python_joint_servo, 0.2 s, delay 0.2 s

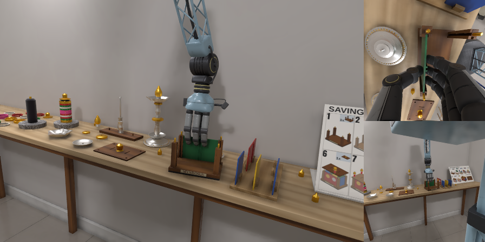R joints 22 69 -8 84 10 34 157, 680 -328 100, -11 2 -99, -98 17 11, 0, tips 0 -13 175, 30 9 178, 0 10 178, -30 9 178. Torso joints 787. Base. Camera -143 -328 363, 97 7 -23, 9 -99 6
arm.servo_j([0.382, 1.210, -0.134, 1.463, 0.167, 0.587, 2.736])
arm.gripper.move(0.000)
arm.move_thumb(0.000, -0.013, 0.175)
arm.move_index(0.030, 0.009, 0.178)
arm.move_middle(0.000, 0.010, 0.178)
arm.move_ring(-0.030, 0.009, 0.178)
torso.move(0.787)
base.move(0.000, 0.000, 0.000)

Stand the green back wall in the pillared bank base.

arm.servo_j([0.381, 1.207, -0.134, 1.466, 0.167, 0.586, 2.735])
arm.gripper.move(0.005)
arm.move_thumb(0.000, -0.017, 0.175)
arm.move_index(0.030, 0.012, 0.178)
arm.move_middle(0.000, 0.013, 0.178)
arm.move_ring(-0.030, 0.013, 0.178)
